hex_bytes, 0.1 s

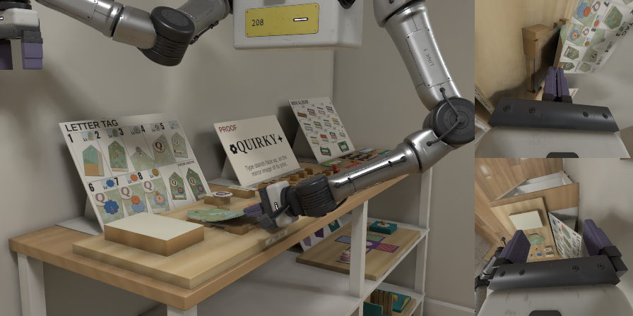R -447 -20 1013, 0 100 0, -82 0 57, 94. L 35 321 1117, -77 35 53, -29 -94 20, 0. Base. Camera 384, 0 17 99, 100 0 0

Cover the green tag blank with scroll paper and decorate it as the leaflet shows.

8008008008008008000008037DF809855803800FEC800800800
